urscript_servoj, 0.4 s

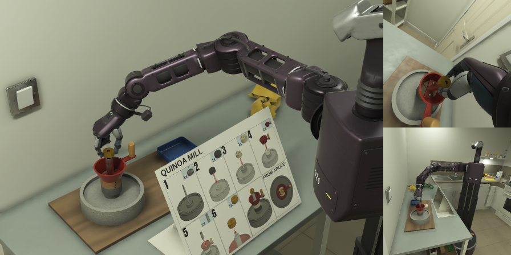R joints 88 70 -108 71 110 -36 -24, 537 -440 198, -1 -1 -100, 97 26 -1, 14, tips 14 21 104, 12 59 105, 6 37 54, -9 35 48, -18 34 44. Torso joints 826. Base. Camera 577 884 1175, -16 -81 -57, -98 19 1
servoj([1.5332, 1.2252, -1.8903, 1.2424, 1.9238, -0.6240, -0.4197])
rq_move(211)
set_thumb([0.014, 0.021, 0.104])
set_index([0.012, 0.059, 0.105])
set_middle([0.006, 0.037, 0.054])
set_ring([-0.009, 0.035, 0.048])
set_little([-0.018, 0.034, 0.044])
set_torso([0.826])
set_base([0.000, 0.000, 0.0000])

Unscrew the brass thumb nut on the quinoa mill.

servoj([1.3001, 1.1326, -1.5262, 0.9545, 2.1658, -0.9556, -1.0791])
set_thumb([0.013, 0.020, 0.104])
set_index([0.012, 0.060, 0.105])
set_ring([-0.008, 0.034, 0.048])
set_torso([0.828])
